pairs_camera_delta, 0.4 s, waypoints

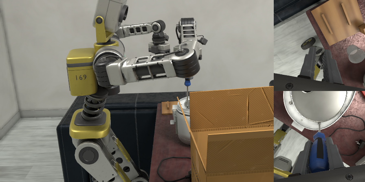R 209 -64 1632, 5 93 36, 70 22 -68, 24. L 122 -134 2088, 6 94 33, 71 19 -67, 15. Base. Camera 817, -7 -94 -33

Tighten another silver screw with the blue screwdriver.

R: position x=-4 y=+3 z=+8 rotation rx=-2.0 ry=+12.3 rz=+2.6 grip=-24 | L: position x=+0 y=+0 z=+0 | base forward=+0 left=+0 turn_left=+0.0
